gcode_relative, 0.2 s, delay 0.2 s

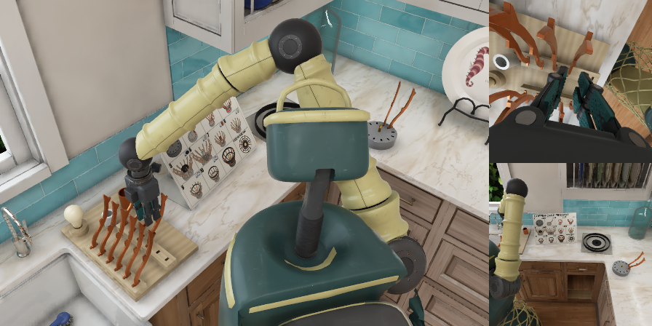R 460 304 171, 1 -1 -100, -82 -57 0, 22. Base. Camera -445 257 1143, 72 -19 -66, -24 -97 1

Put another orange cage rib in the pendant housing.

G91 G1 X-0.4 Y0.0 Z-0.3
